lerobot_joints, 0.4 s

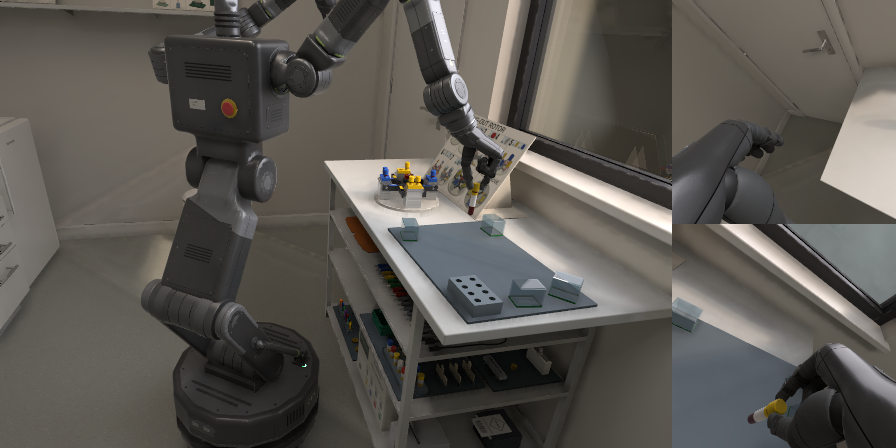R joints 1 143 -106 116 98 30 53, -13 -674 1054, -1 0 -100, 44 -90 -1, 4, tips 15 34 124, 16 60 126, 7 45 63, -10 42 57, -22 41 51. L joints 106 -4 -57 68 55 -111 59, 499 -70 1338, 0 0 -100, -100 0 0, 96, tips 15 12 123, 21 -106 124, 4 -106 125, -13 -107 122, -28 -104 102. Torso joints 376. Base. Camera -1015 -754 1367, 84 36 -41, 41 -91 4
{"right_j1.pos": 0.6, "right_j2.pos": 142.7, "right_j3.pos": -105.8, "right_j4.pos": 115.6, "right_j5.pos": 98.3, "right_j6.pos": 29.7, "right_j7.pos": 52.9, "right_grip.pos": 4, "right_thumb_x.pos": 14.9, "right_thumb_y.pos": 34.0, "right_thumb_z.pos": 124.4, "right_index_x.pos": 15.9, "right_index_y.pos": 60.2, "right_index_z.pos": 125.7, "right_middle_x.pos": 6.8, "right_middle_y.pos": 45.3, "right_middle_z.pos": 63.4, "right_ring_x.pos": -10.3, "right_ring_y.pos": 41.6, "right_ring_z.pos": 56.9, "right_little_x.pos": -21.7, "right_little_y.pos": 41.3, "right_little_z.pos": 51.5, "left_j1.pos": 106.2, "left_j2.pos": -3.7, "left_j3.pos": -56.8, "left_j4.pos": 67.6, "left_j5.pos": 55.3, "left_j6.pos": -110.6, "left_j7.pos": 58.5, "left_grip.pos": 100, "left_thumb_x.pos": 15.1, "left_thumb_y.pos": 12.0, "left_thumb_z.pos": 123.1, "left_index_x.pos": 21.1, "left_index_y.pos": -105.7, "left_index_z.pos": 124.2, "left_middle_x.pos": 4.0, "left_middle_y.pos": -106.2, "left_middle_z.pos": 125.3, "left_ring_x.pos": -12.5, "left_ring_y.pos": -106.9, "left_ring_z.pos": 121.5, "left_little_x.pos": -28.1, "left_little_y.pos": -104.4, "left_little_z.pos": 102.2, "t1.pos": 375.7, "forward.pos": 0.0, "left.pos": 0.0, "turn_left.pos": 0.0}

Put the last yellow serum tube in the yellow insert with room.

{"right_j1.pos": -2.2, "right_j2.pos": 146.1, "right_j3.pos": -87.6, "right_j4.pos": 122.3, "right_j5.pos": 98.6, "right_j6.pos": 26.8, "right_j7.pos": 41.4, "right_grip.pos": 0, "right_thumb_x.pos": 16.9, "right_thumb_y.pos": 46.0, "right_thumb_z.pos": 120.4, "right_index_x.pos": 17.6, "right_index_y.pos": 49.1, "right_index_z.pos": 122.3, "right_middle_x.pos": 6.7, "right_middle_y.pos": 45.3, "right_middle_z.pos": 63.2, "right_ring_x.pos": -10.5, "right_ring_y.pos": 41.7, "right_ring_z.pos": 56.7, "right_little_x.pos": -21.6, "right_little_y.pos": 42.3, "right_little_z.pos": 50.5, "left_j1.pos": 106.1, "left_j2.pos": -3.7, "left_j3.pos": -56.8, "left_j4.pos": 67.6, "left_j5.pos": 55.3, "left_j6.pos": -110.6, "left_j7.pos": 58.6, "left_grip.pos": 100, "left_thumb_x.pos": 15.1, "left_thumb_y.pos": 12.0, "left_thumb_z.pos": 123.1, "left_index_x.pos": 21.1, "left_index_y.pos": -105.7, "left_index_z.pos": 124.2, "left_middle_x.pos": 4.0, "left_middle_y.pos": -106.2, "left_middle_z.pos": 125.3, "left_ring_x.pos": -12.5, "left_ring_y.pos": -106.9, "left_ring_z.pos": 121.5, "left_little_x.pos": -28.1, "left_little_y.pos": -104.4, "left_little_z.pos": 102.2, "t1.pos": 376.1, "forward.pos": 0.0, "left.pos": 0.0, "turn_left.pos": 0.0}
